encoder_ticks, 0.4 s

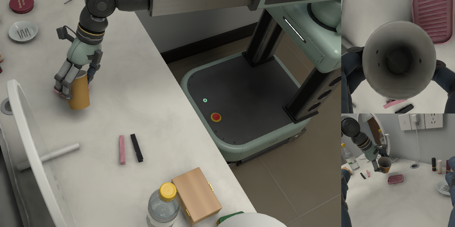R joints 35 85 51 86 -81 7, 604 -261 995, 69 72 -8, 70 -69 -19, 126, tips 0 -75 146, 12 74 147, -12 74 147. L joints -12 91 219 -13 -70 41, 770 71 838, 39 13 -91, -81 -43 -40, 55, tips 0 38 145, 12 -34 147, -12 -34 147. Torso joints 546. Camera 845 599 1566, -30 -42 -85, -89 45 9
2442,3016,51,3028,1131,2126,126,0,-75,146,12,74,147,-12,74,147,1914,3078,219,1904,1252,2518,55,0,38,145,12,-34,147,-12,-34,147,546

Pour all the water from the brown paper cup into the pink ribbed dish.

2442,3016,51,3028,1131,2126,126,0,-75,146,12,74,147,-12,74,147,1904,3072,229,1866,1254,2511,40,0,36,145,12,-31,146,-12,-32,147,546
